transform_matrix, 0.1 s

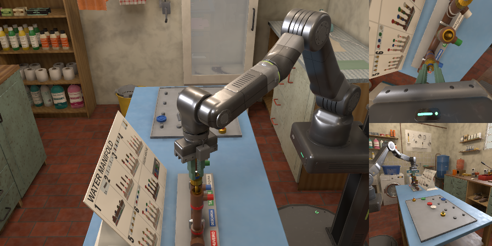R 593 373 191, 0 0 -100, -86 -52 0, 17. Base. Camera 602 1077 791, 2 -85 -52, -100 -1 -3
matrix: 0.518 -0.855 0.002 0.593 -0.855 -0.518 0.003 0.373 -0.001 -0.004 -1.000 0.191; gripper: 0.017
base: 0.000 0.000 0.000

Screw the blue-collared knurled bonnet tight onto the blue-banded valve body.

matrix: 0.056 -0.998 0.003 0.592 -0.998 -0.056 0.000 0.372 0.000 -0.003 -1.000 0.184; gripper: 0.000
base: 0.000 0.000 -0.001
